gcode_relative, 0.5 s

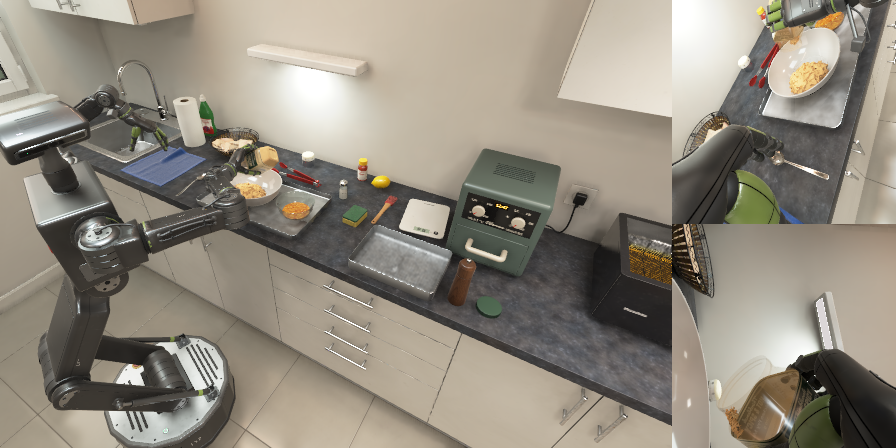R 627 112 181, 90 -3 -44, 30 78 55, 73, tips 16 4 125, 21 91 126, 4 91 126, -13 91 122, -28 87 110. L 314 378 238, -14 4 -99, -94 31 14, 96, tips 15 12 123, 21 -106 124, 4 -106 125, -13 -107 122, -28 -104 102. Base. Camera 63 -1079 911, 49 60 -63, 77 -63 1

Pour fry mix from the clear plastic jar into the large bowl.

T1 G91 G1 X20.1 Y-26.3 Z-15.9 A29.6 B21.0 C5.4 S57.7
